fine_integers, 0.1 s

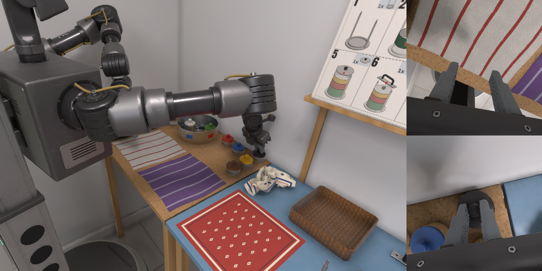R 656 -446 858, 44 -12 -89, -27 -96 0, 16. L 332 0 908, 8 0 -100, 0 -100 0, 46. Base. Camera -222 -756 1418, 71 50 -49, 59 -80 5
65623,-44630,85800,29678,-4079,7114,1644,33186,-3,90812,-31382,37,-1318,4607,0,0,0

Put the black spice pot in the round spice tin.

65559,-44571,86471,29679,-4075,7119,31,33189,5,90813,-31383,38,-1319,4607,1,0,0
